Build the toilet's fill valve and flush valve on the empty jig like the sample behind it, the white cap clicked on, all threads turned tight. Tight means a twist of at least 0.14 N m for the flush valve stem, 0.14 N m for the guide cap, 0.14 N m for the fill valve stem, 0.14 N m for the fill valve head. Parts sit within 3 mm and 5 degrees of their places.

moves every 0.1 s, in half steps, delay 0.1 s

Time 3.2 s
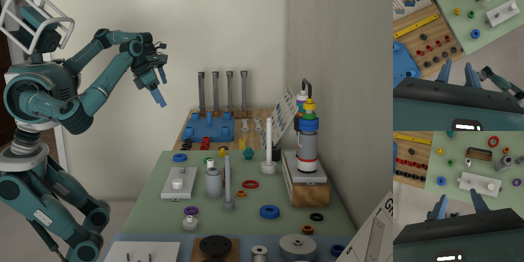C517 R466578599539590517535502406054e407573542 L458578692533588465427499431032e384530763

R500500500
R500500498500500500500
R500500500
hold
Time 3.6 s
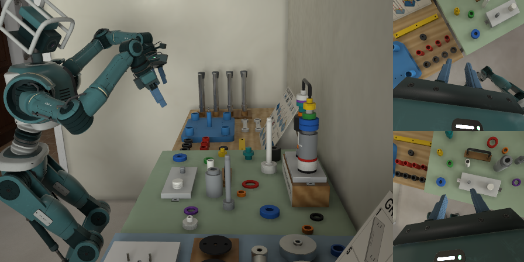C517 R466578599540590517534502406054e407573542 L458578692533588465427499431032e384530763

hold
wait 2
B502497499
B506493497
B510488495
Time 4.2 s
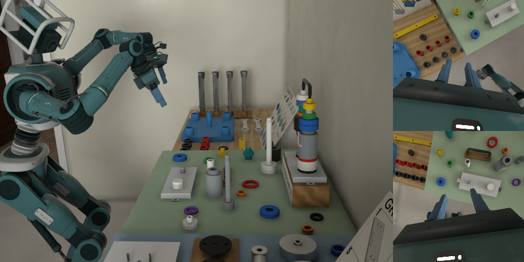C517 R466578599540590516534502406054e407573542 L458578692533588465427499432032e384530762

B513483494
B516479493
B519475491
B522472490
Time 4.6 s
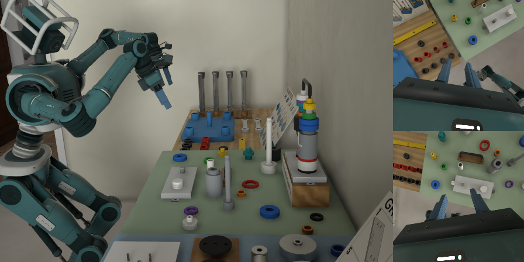C517 R472578589540590516533502405054e411573534 L466578682532588464426499433032e392530755

B524469489
B526466488
B528464487
B529463486
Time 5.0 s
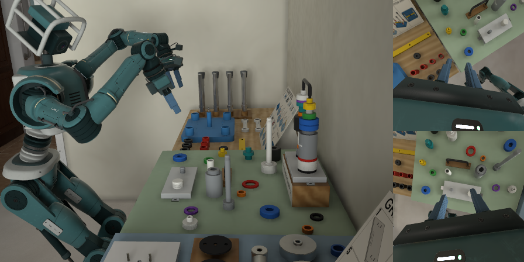C517 R481578571541590514529502404054e418573519 L478578665531588463424499436032e406530741

B530462486
B530461486
B530461486
B529462486
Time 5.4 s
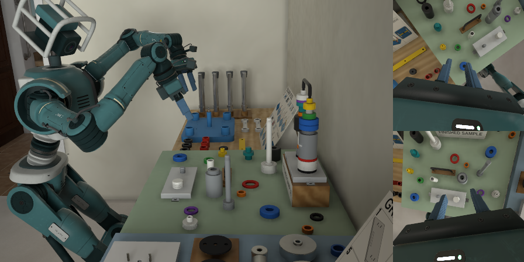C517 R492578550541590513525502403054e426573501 L493578643529588462421499439032e424530723

B528464487
B526466488
B525468488
B523471489
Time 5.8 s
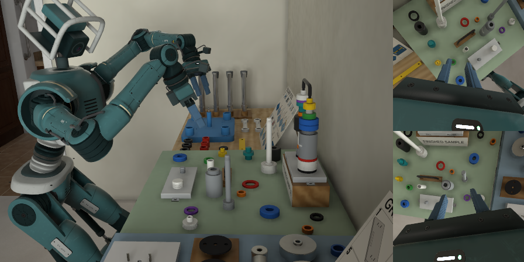C517 R501578529542590511522502402054e433573483 L505578623527588461419499442032e440530704

B520474491
B517478492
B514482493
B511487495
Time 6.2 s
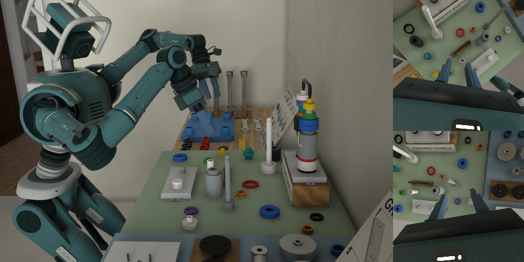C517 R506578515542590510519502402054e438573469 L514578608526588460417500444032e451530691

B507491497
hold
hold
hold
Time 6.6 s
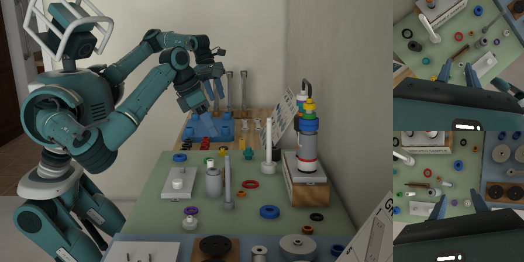C517 R508578510542590510518502402054e440573464 L516578604526588460417500445032e455530685

R500500500
hold
hold
hold
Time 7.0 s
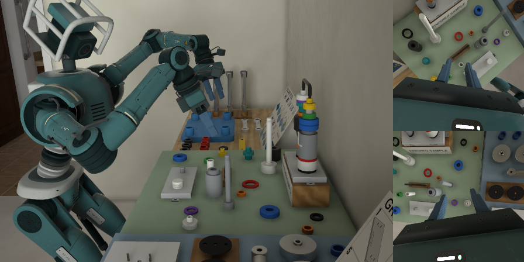C517 R508578511542590510518502402054e440573464 L516578604526588460417499445032e455530686

R500502500 L500502500
R500514500e500514500 L500514500e500514500
R500528500e500530500 L500528500e500530500
R500538500e502538500 L500538500e500538500
R500532500e502534500 L500532500e500534500
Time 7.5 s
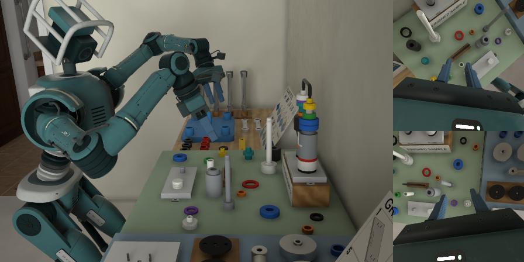C517 R508582511542590510518502402054e440576464 L516582604526588460417499445032e455533686

R500518500 L500518500e500520500
hold
hold
hold
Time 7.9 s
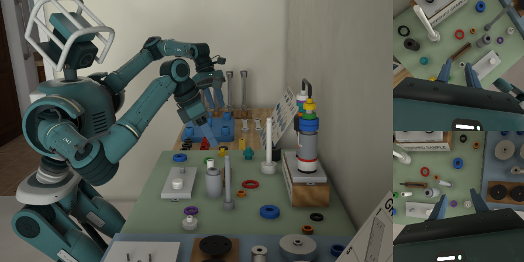C517 R508585511542590510518502402054e440581464 L516585604526588460417499445032e455538686

hold
R514508501500504496500 L501504484498502500500
R532518500501510492500 L501508462496504498500
R560538500501516484500 L503512430492508495500
R582552500502522478500 L503516402488512493500
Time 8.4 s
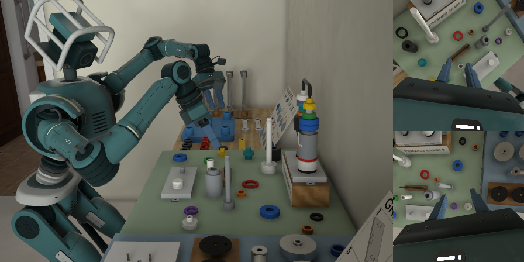C517 R510586511544589509516502401054e440582465 L516586602526587459416499446032e456538684

R596564501500528470500 L505520384487516491500e541504439
R602568498499530464500 L505522378485516491500e543506431
R605568494495526458500 L505520376483516491500e543514429
R607564490493520453500 L507518376481516491500e542522427
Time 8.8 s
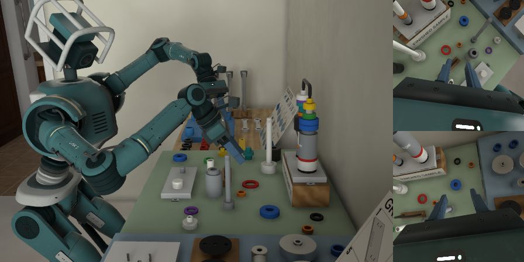C517 R530599511562578499496502400054e443589468 L517590577526581448411499455032e465539671

R605564490493510457500 L507518376482518493500
R603564490493498465500 L505516376484516493500
R599566491494488477500 L505518382484514493500
R595570493497480488500 L504516392486514495500
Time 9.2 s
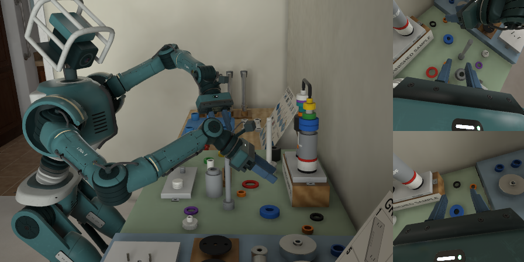C517 R553613509582557491489501401054e446599474 L518594550522573435406499467032e474545654

R590572497500478496500 L504512418490510497500
R580568498500478500500 L504508448494506498500
R558548498500484500500 L504504478496502498500
R536528497500490500500 L502500494
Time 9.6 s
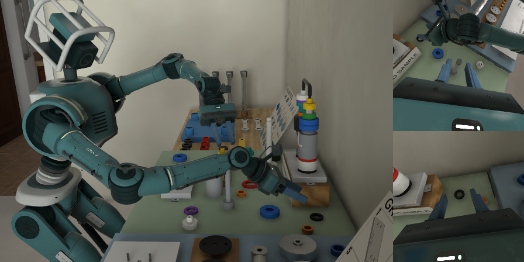C517 R572628509584554503504500400054e454602485 L518597532519568429403499474032e478552641

R518512499
hold
hold
hold
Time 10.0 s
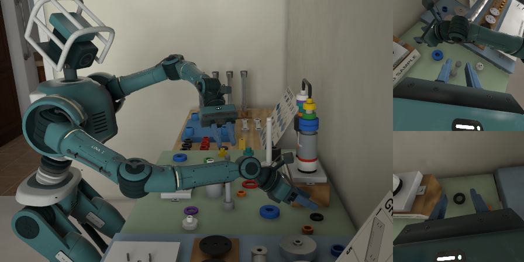C517 R577632509584554507508500400054e457602489 L518597532519567428403500474032e478553640

hold
R510506503500500502497
R520516505500500502496
R523532508
R522546506500500500497
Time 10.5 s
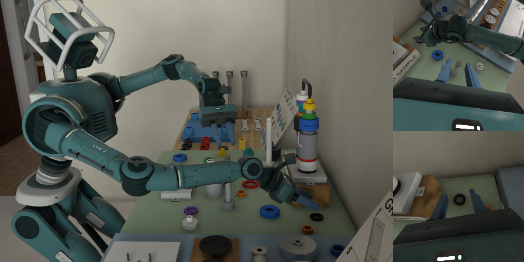C517 R579633509584554507508500400050e459601492 L518597532519567428403500474032e478553641

R512546503
R504534502500500500497
R500516500
R500504500500500500497
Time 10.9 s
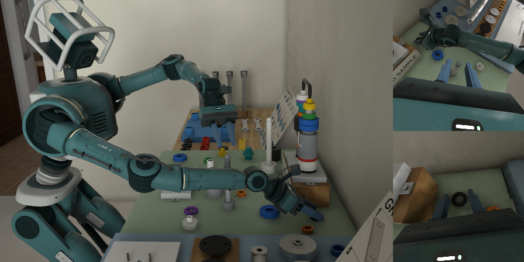C517 R582641510584555507508500400044e462603499 L518597532519567428403500474032e478553641

hold
R500500500500500500497
R500500500
R500500500500500500497
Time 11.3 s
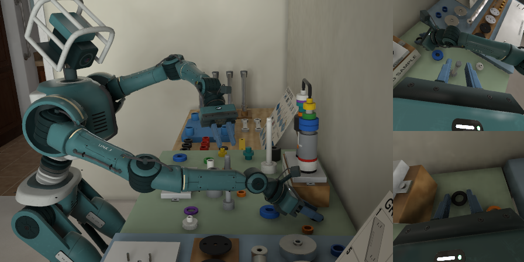C517 R582643510584554507509500400039e462603500 L518597532519567428403500474032e478553641

hold
hold
hold
R500482500
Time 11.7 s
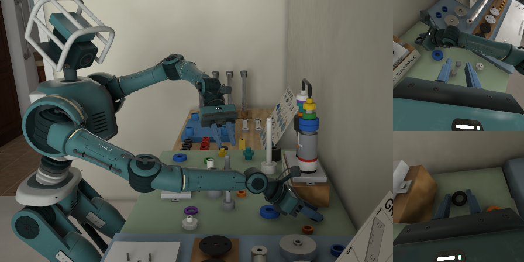C517 R582643510584554507509500400036e462603500 L518597532519567428403500474032e478553641

R498460500
R488426499
R472402496
R454388493
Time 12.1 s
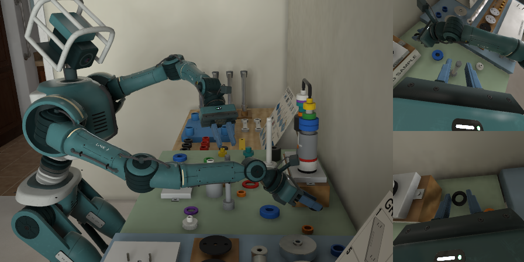C517 R580631510584554507508500400036e461601495 L518597532519567428403500474032e478553641

R442388494502502500500
R430390495e459464429
R422394496
R418398498
